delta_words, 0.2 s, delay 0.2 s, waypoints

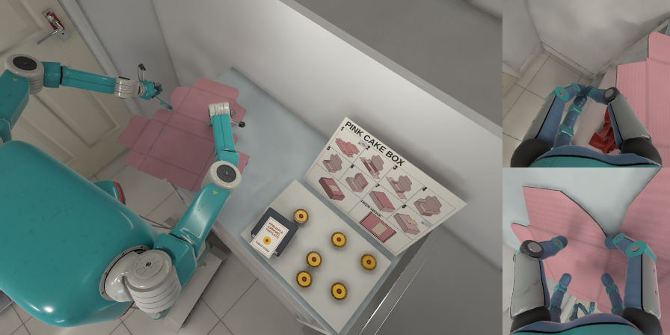R -123 1006 680, -9 88 47, -90 13 -41, 70, tips 0 -41 123, 41 0 123, 0 42 123, -42 0 123. L -407 1018 839, 34 76 55, 70 -60 38, 1, tips 0 7 123, 9 0 124, 0 -8 123, -98 0 106. Base. Camera 1886, 0 91 42, 100 0 0

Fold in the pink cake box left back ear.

R down 1 tipaway 0t500499500i504500500m500500500r500500500 L right 25 up 2 away 27 tipaway 0 close 1t500500500i498500499m500501500r500500500 B499500500
